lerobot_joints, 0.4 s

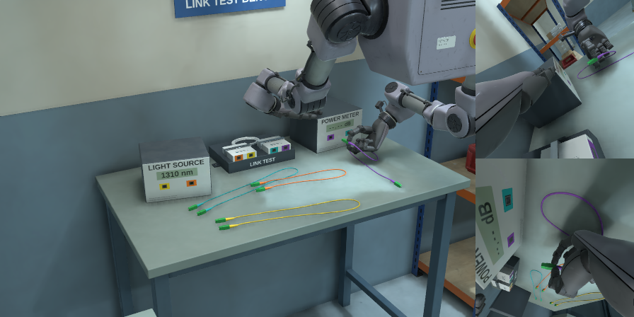R joints 4 4 90 55 -86 103, 454 -105 68, 20 98 -4, -7 -2 -100, 0, tips 15 38 108, 22 56 110, 5 45 63, -12 43 56, -28 40 51. L joints 37 -10 50 46 -76 -83, 589 6 80, 6 -29 -95, -14 94 -30, 33, tips 55 -104 74, 31 -146 93, 5 -158 96, -21 -148 93, -44 -121 87. Torso joints 606. Base. Camera -1002 926 789, 84 -37 -40, -41 -91 -3
{"right_j1.pos": 3.8, "right_j2.pos": 4.3, "right_j3.pos": 89.9, "right_j4.pos": 54.7, "right_j5.pos": -85.5, "right_j6.pos": 103.2, "right_grip.pos": 0, "right_thumb_x.pos": 14.7, "right_thumb_y.pos": 38.0, "right_thumb_z.pos": 108.3, "right_index_x.pos": 21.7, "right_index_y.pos": 55.9, "right_index_z.pos": 109.9, "right_middle_x.pos": 5.0, "right_middle_y.pos": 44.6, "right_middle_z.pos": 62.9, "right_ring_x.pos": -11.8, "right_ring_y.pos": 42.7, "right_ring_z.pos": 55.8, "right_little_x.pos": -27.7, "right_little_y.pos": 40.1, "right_little_z.pos": 50.7, "left_j1.pos": 37.0, "left_j2.pos": -9.9, "left_j3.pos": 50.5, "left_j4.pos": 46.0, "left_j5.pos": -76.0, "left_j6.pos": -83.4, "left_grip.pos": 35, "left_thumb_x.pos": 55.1, "left_thumb_y.pos": -103.8, "left_thumb_z.pos": 74.4, "left_index_x.pos": 30.7, "left_index_y.pos": -146.4, "left_index_z.pos": 92.6, "left_middle_x.pos": 5.0, "left_middle_y.pos": -157.8, "left_middle_z.pos": 96.5, "left_ring_x.pos": -20.5, "left_ring_y.pos": -148.2, "left_ring_z.pos": 93.5, "left_little_x.pos": -44.1, "left_little_y.pos": -121.2, "left_little_z.pos": 86.7, "t1.pos": 606.3, "forward.pos": 0.0, "left.pos": 0.0, "turn_left.pos": 0.0}

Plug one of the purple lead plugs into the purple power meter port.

{"right_j1.pos": 7.7, "right_j2.pos": 3.8, "right_j3.pos": 84.1, "right_j4.pos": 55.0, "right_j5.pos": -82.5, "right_j6.pos": 119.3, "right_grip.pos": 0, "right_thumb_x.pos": 20.2, "right_thumb_y.pos": 62.6, "right_thumb_z.pos": 91.5, "right_index_x.pos": 19.7, "right_index_y.pos": 32.6, "right_index_z.pos": 91.1, "right_middle_x.pos": 5.0, "right_middle_y.pos": 44.6, "right_middle_z.pos": 62.8, "right_ring_x.pos": -11.7, "right_ring_y.pos": 42.7, "right_ring_z.pos": 55.7, "right_little_x.pos": -27.7, "right_little_y.pos": 40.1, "right_little_z.pos": 50.6, "left_j1.pos": 36.9, "left_j2.pos": -10.3, "left_j3.pos": 48.6, "left_j4.pos": 43.9, "left_j5.pos": -75.1, "left_j6.pos": -83.5, "left_grip.pos": 20, "left_thumb_x.pos": 55.1, "left_thumb_y.pos": -103.8, "left_thumb_z.pos": 74.4, "left_index_x.pos": 29.9, "left_index_y.pos": -141.1, "left_index_z.pos": 99.6, "left_middle_x.pos": 5.0, "left_middle_y.pos": -152.9, "left_middle_z.pos": 102.2, "left_ring_x.pos": -20.5, "left_ring_y.pos": -145.5, "left_ring_z.pos": 96.1, "left_little_x.pos": -44.3, "left_little_y.pos": -123.2, "left_little_z.pos": 84.4, "t1.pos": 605.4, "forward.pos": 0.0, "left.pos": 0.0, "turn_left.pos": 0.0}
